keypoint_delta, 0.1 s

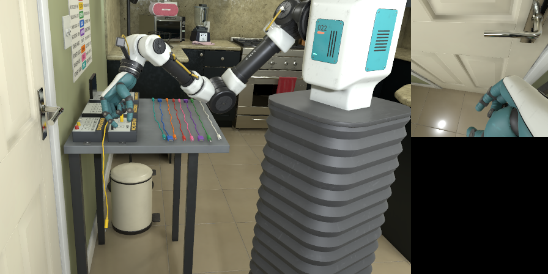R -211 318 971, 38 73 -56, -90 44 -4, 16, tips 15 26 124, 15 69 126, 7 44 74, -10 40 66, -21 39 60. Base. Camera 1338, 2 34 94, 100 -6 0

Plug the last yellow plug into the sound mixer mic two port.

R500524501496501499504498499t500500500i500500500m500500500r500500500l500500500 B500500500
